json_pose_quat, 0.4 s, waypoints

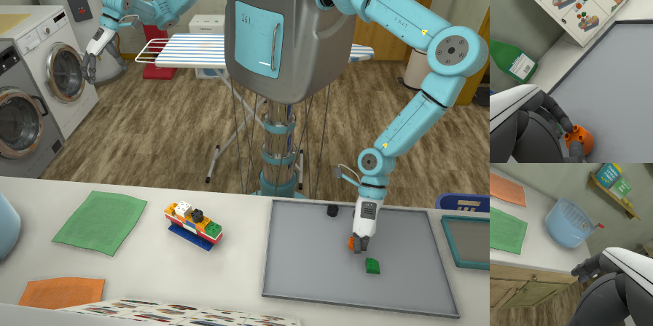R 476 -308 282, 0 0 -100, 100 0 0, 96, tips 15 -12 123, 21 106 124, 4 106 125. L 289 530 25, 0 0 -100, -83 -55 0, 8, tips 18 -30 107, 18 -62 108, 7 -44 70. Base. Camera 823 729 794, -48 -56 -68, -73 68 -5
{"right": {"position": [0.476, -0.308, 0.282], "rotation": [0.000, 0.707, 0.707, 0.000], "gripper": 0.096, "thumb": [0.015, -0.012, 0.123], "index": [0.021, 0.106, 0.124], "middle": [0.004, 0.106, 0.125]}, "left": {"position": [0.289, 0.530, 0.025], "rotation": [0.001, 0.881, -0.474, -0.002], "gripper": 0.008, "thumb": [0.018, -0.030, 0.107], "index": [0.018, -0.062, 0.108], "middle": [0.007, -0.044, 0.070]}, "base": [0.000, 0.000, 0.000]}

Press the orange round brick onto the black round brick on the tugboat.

{"left": {"position": [0.320, 0.493, 0.069], "rotation": [-0.001, 0.879, -0.478, 0.003], "gripper": 0.004, "thumb": [0.018, -0.032, 0.105], "index": [0.019, -0.057, 0.106], "middle": [0.007, -0.044, 0.066]}}
